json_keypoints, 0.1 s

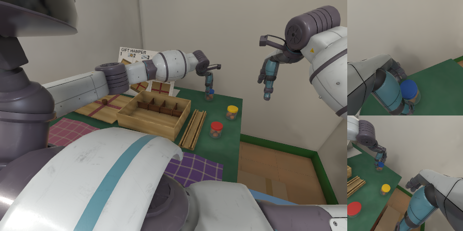R 690 -440 1080, -1 0 -100, 100 0 -1, 119, tips 21 -14 152, 30 130 154, 6 130 155. L 1009 -212 870, 0 -19 -98, -100 0 0, 70, tips 21 -13 153, 30 -103 155, 6 -103 155. Base. Camera 28 -269 1376, 77 23 -60, 29 -96 1
{"right": {"points": [690.8, -440.0, 1200.4, 620.0, -439.7, 1081.1, 759.0, -439.8, 1079.6], "thumb": [21.3, -13.6, 151.9], "index": [30.0, 129.6, 153.6], "middle": [5.7, 130.2, 154.5]}, "left": {"points": [1008.3, -189.0, 987.7, 963.8, -211.7, 869.7, 1053.4, -212.0, 870.0], "thumb": [21.2, -13.2, 153.0], "index": [30.0, -103.0, 154.7], "middle": [6.0, -103.4, 154.6]}, "base": [0.0, 0.0, 0.000]}

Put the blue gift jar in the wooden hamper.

{"right": {"points": [690.7, -440.1, 1200.4, 619.9, -439.8, 1081.1, 758.9, -439.8, 1079.6], "thumb": [21.2, -13.5, 151.9]}, "left": {"points": [1007.8, -188.9, 984.9, 962.9, -211.6, 867.0, 1053.1, -212.0, 867.3], "thumb": [21.4, -12.8, 153.0], "index": [30.1, -102.8, 154.7], "middle": [6.0, -103.8, 154.5]}}
